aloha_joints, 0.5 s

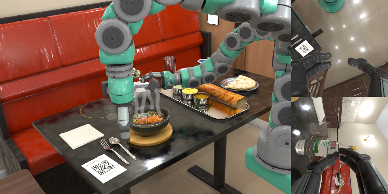R joints -23 23 4 20 -55 -22 19, 788 288 151, 44 90 0, -10 5 99, 0, tips 0 -8 145, 12 5 144, -12 6 147. L joints 37 0 29 17 -60 34 -83, 134 706 331, 0 0 -100, -90 44 0, 36, tips 0 27 129, 12 -26 131, -12 -26 130. Camera -463 977 711, 80 -44 -41, -51 -86 -7
[0.639, 0.003, 0.508, 0.291, -1.050, 0.589, -1.450, 0.28, 0.000, 0.027, 0.129, 0.012, -0.026, 0.131, -0.012, -0.026, 0.130, -0.410, 0.398, 0.073, 0.340, -0.954, -0.386, 0.323, 0.00, 0.000, -0.008, 0.145, 0.012, 0.005, 0.144, -0.012, 0.006, 0.147]

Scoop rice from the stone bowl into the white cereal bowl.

[0.639, 0.003, 0.508, 0.291, -1.050, 0.589, -1.450, 0.28, 0.000, 0.027, 0.129, 0.012, -0.026, 0.130, -0.012, -0.026, 0.130, -0.410, 0.398, 0.073, 0.341, -0.953, -0.386, 0.319, 0.00, 0.000, 0.014, 0.134, 0.012, -0.020, 0.128, -0.012, -0.006, 0.140]
